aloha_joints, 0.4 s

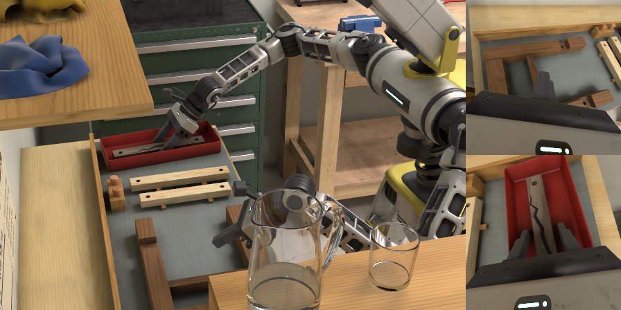R joints 63 71 -82 87 -119 32 30, 565 -438 899, 69 1 -73, 1 -100 0, 56. L joints 38 26 -24 103 -139 77 3, 578 145 1004, 64 -38 -67, -50 -86 0, 0. Torso joints 437. Base. Camera 922 1231 1910, -28 -81 -52, -95 32 0
[0.670, 0.454, -0.415, 1.791, -2.420, 1.342, 0.045, 0.00, 1.103, 1.239, -1.431, 1.515, -2.076, 0.552, 0.520, 0.51, 0.437, 0.000, 0.000, 0.000]

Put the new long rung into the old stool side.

[0.670, 0.454, -0.414, 1.791, -2.419, 1.342, 0.045, 0.00, 1.181, 1.303, -1.373, 1.635, -2.034, 0.697, 0.510, 0.51, 0.437, 0.000, 0.000, 0.000]
